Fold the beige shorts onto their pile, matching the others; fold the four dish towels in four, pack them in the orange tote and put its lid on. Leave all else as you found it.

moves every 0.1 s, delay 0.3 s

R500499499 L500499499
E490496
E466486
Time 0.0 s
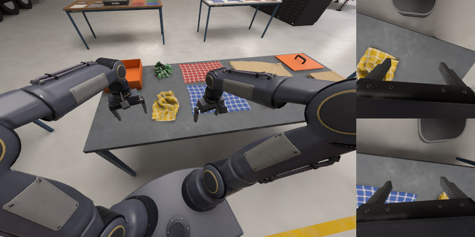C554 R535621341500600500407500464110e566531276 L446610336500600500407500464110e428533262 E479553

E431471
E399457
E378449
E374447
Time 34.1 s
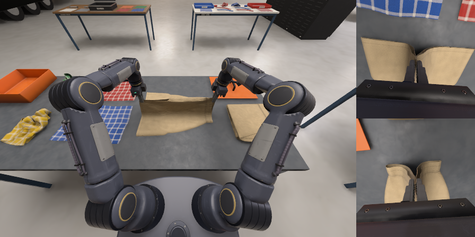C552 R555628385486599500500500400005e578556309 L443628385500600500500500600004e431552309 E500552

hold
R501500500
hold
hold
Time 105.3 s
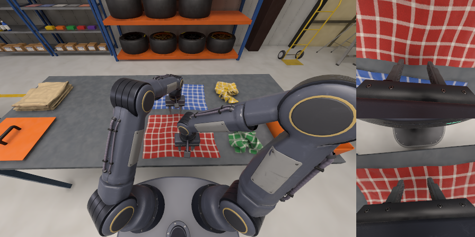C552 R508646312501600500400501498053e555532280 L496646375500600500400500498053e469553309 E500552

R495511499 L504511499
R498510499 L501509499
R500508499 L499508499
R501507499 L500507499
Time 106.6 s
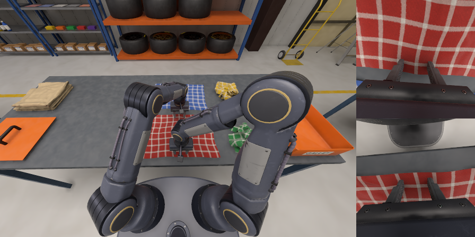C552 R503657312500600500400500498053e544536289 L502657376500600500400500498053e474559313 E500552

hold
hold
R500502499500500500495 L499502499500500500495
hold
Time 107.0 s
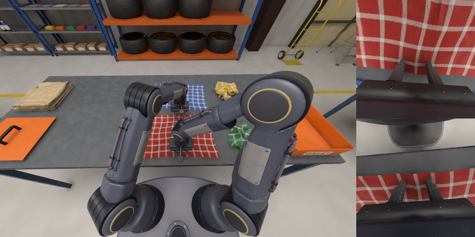C552 R503657312500600500400500498046e544536289 L502657376500600500400500498046e474559313 E500552

hold
hold
hold
hold
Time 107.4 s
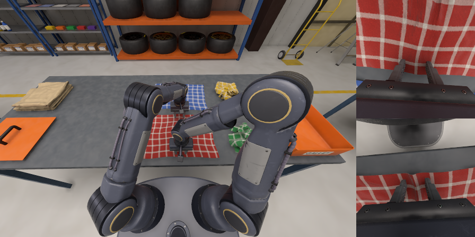C552 R503657312500600500400500498041e544536289 L502657376500600500400500498046e474559313 E500552

R500502499500500500494 L499502499500500500494
hold
hold
hold
hold
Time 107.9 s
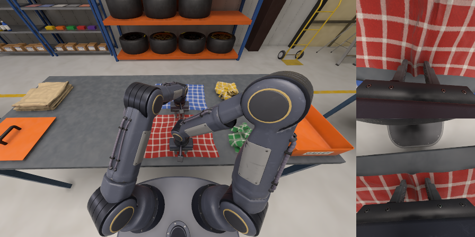C552 R503657312500600500400500498041e544536289 L502657376500600501400500498035e474559313 E500552

hold
R500502499500500500494 L499502499499500501495
hold
L499502499500500500500
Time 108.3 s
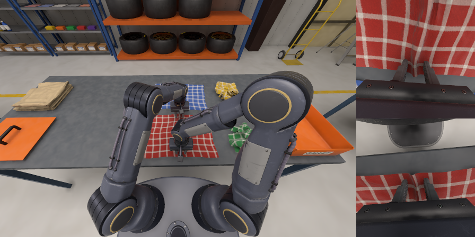C552 R503657312500600500400500498036e544536289 L502657376500600501400500498035e474559313 E500552

hold
hold
hold
R500502499500500500494 L499502499500500501494
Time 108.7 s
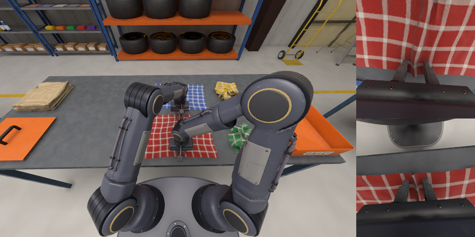C552 R503657312500600500400500498030e544536289 L502657376500600500400500498035e474559313 E500552

hold
hold
hold
hold
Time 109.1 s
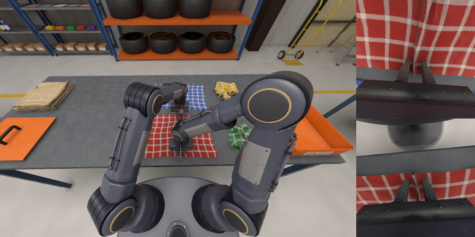C552 R503657312500600500400500498030e544536289 L502657376500600500400500498025e474559313 E500552

hold
R500502499500500500494 L499502499499500500494
hold
hold
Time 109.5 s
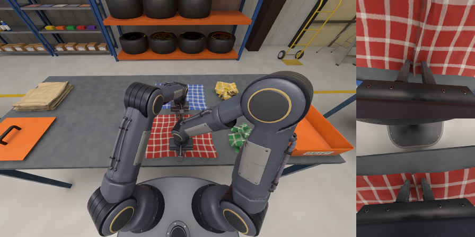C552 R503657312500600500400500498024e544536289 L502657376500600501400500498025e475559313 E500552

hold
R500502499500500500495 L499502499500500500494
hold
hold
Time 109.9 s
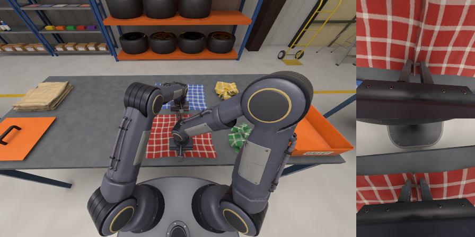C552 R503657312500600500400500498019e544536289 L502657376500600500400500498019e474559313 E500552

R500502499500500499493 L499502499500500501493
R500502499500500499493 L499502499500500501493
R500502499500500500495 L499502499500500500495
hold
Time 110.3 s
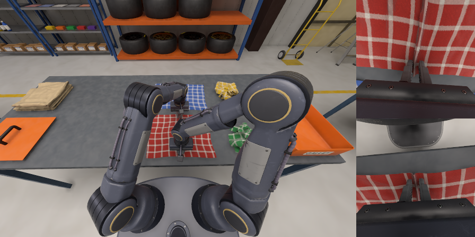C552 R503657312500600500400500498015e544536289 L502657376500600500400500498014e474559313 E500552

hold
hold
hold
hold
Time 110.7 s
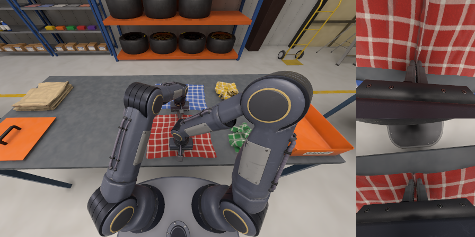C552 R503657312500600500400500499004e544536290 L502657376500600500400500498002e474559313 E500552

R501498499 L499497499
R501493499 L499492498
R500487498 L499487499500500501500
R499484498501499499500 L499484499
R500482499 L499482499
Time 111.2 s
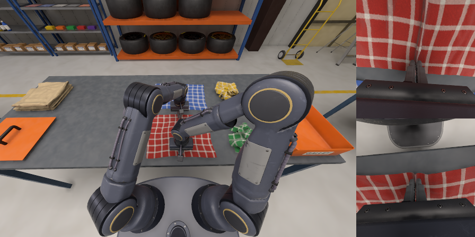C552 R503656312500600500400500499003e544536289 L502656375500600500400500498002e474559313 E500552

R500481499 L499481499e500494494
R500480498 L499479499e500493494
R499478498 L499478498e499493494
R499475498 L498475498
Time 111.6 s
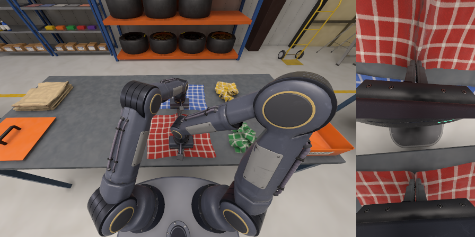C552 R503650312501600501400501498003e548534285 L501650375499600500400499498002e474556311 E500552

R498474498 L498474498
R498472498 L498471498
R497470498 L497469498
R497467497 L497466497
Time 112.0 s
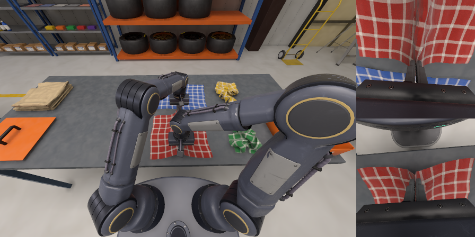C552 R503640312500600500400500498003e553532280 L501640375499600500400499498002e473553308 E500552

R496464496 L496464497
R496463496 L496464496
R496462496 L496461496
R496461496 L496460496
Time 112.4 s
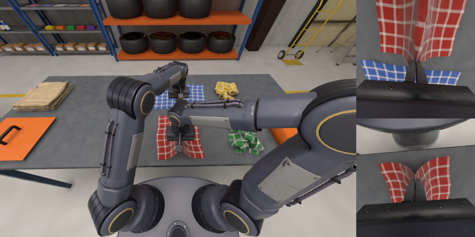C552 R502627311500600501400500498003e558530274 L500627374499600500400499498002e470549305 E500552

R496460496 L496460496
R497474497 L498474497
R498491498 L499490498
R499499500
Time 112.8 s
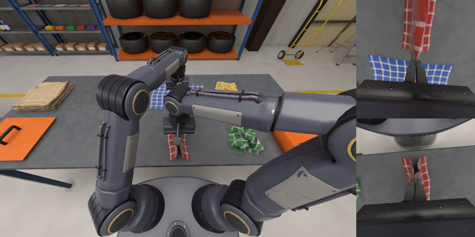C552 R500611310500600500400500498003e562529269 L498611373499600500400499498002e468546301 E500552

hold
R500500499
hold
R500501499
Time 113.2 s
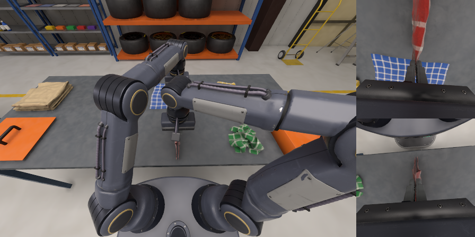C552 R499606310501600500400501498003e563529267 L498607373499600500400499498002e467545301 E500552

hold
hold
hold
hold
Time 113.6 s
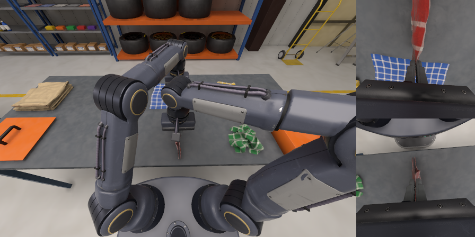C552 R499607310501600500400501498003e563529267 L498607373499600500400499498002e467545301 E500552

hold
hold
hold
hold
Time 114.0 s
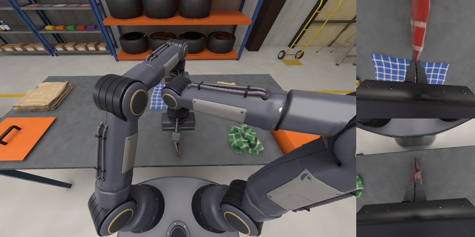C552 R499607310501600500400501498003e563529268 L498607373499600500400499498002e467545301 E500552

hold
hold
hold
hold
